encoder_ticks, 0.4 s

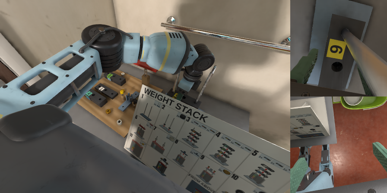R joints 148 67 -75 130 -47 114 -106, 280 -292 368, 0 0 -100, 0 -100 0, 110. L joints 122 8 -105 70 97 -81 -40, 583 42 116, 6 7 -100, 98 -18 5, 68. Torso joints 427. Base. Head 27 48. Camera 174 36 514, 60 30 -74, 45 -89 0
3731,2814,1194,3524,1510,3344,840,110,3432,2143,850,2839,3148,1125,1590,68,427,0,0,2048,2355,2594

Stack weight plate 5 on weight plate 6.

3726,2816,1191,3527,1506,3341,837,110,3522,2142,899,2817,3209,1030,1564,68,429,0,0,2048,2355,2594
